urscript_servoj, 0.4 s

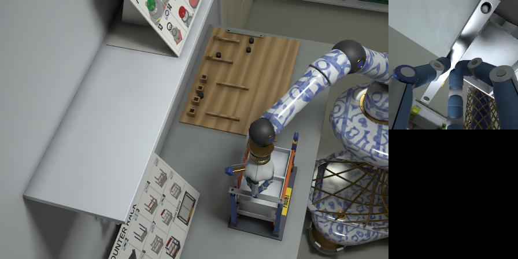R joints -41 39 16 69 -1 63 143, 413 486 294, -2 23 -97, -1 -97 -23, 4, tips 0 -12 148, 8 7 144, -4 7 145. Torso joints 578. Base. Camera 307 1147 1684, 21 -50 -84, -96 -28 -8
servoj([-0.7187, 0.6839, 0.2711, 1.1998, -0.0174, 1.0997, 2.4989])
rq_move(247)
set_thumb([0.000, -0.012, 0.148])
set_index([0.008, 0.007, 0.144])
set_middle([-0.004, 0.007, 0.145])
set_torso([0.578])
set_base([0.000, 0.000, 0.0000])

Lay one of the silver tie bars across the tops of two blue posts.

servoj([-0.7263, 0.6823, 0.2642, 1.2283, -0.0262, 1.0648, 2.5034])
rq_move(255)
set_thumb([0.000, 0.001, 0.140])
set_index([0.001, 0.001, 0.138])
set_middle([0.005, -0.003, 0.138])
set_base([0.000, 0.000, -0.0001])
